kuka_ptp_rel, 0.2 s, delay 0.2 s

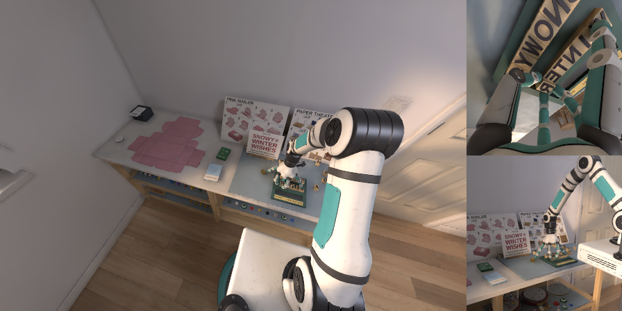R joints -9 38 110 2 43 -156, 507 74 42, -18 0 -98, -94 30 17, 27, tips 0 -21 147, 100 -33 139, 13 20 147, -12 16 146, -99 -32 140. Torso joints 688. Base. Camera 15 210 828, 59 19 -78, 30 -95 0

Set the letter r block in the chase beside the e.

PTP_REL {A1 -0.44, A2 -2.38, A3 4.59, A4 -1.17, A5 -7.53, A6 1.41}
GRIP(32.1)
SET_thumb({thumb_x 0.0, thumb_y -3.4, thumb_z 0.2})
SET_middle({middle_x 1.1, middle_y 1.7, middle_z 0.0})
SET_ring({ring_x -1.2, ring_y 2.5, ring_z -0.1})
